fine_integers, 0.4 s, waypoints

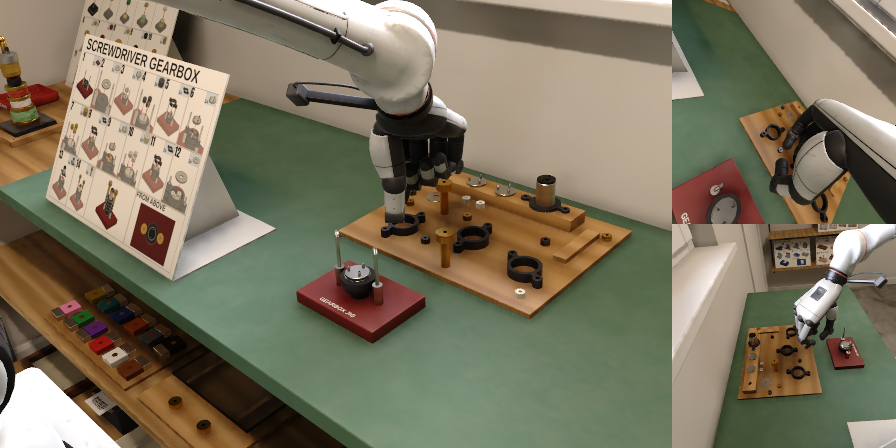R 633 -40 89, -2 1 -100, 86 50 -1, 8, tips 25 45 154, 25 88 157, 9 61 105, -14 57 94, -30 55 85. Base. Camera -20 -633 566, 58 65 -49, 71 -70 -8
63251,-3954,8943,-15574,-27050,-6,807,2480,4521,15446,2523,8777,15686,893,6139,10531,-1371,5680,9385,-3006,5545,8475,0,0,0

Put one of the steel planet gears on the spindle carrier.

68993,-3205,5381,-16458,-26682,-136,711,2472,4571,15416,2525,8469,15594,895,6137,10384,-1369,5702,9242,-3013,5546,8330,-4,4,1
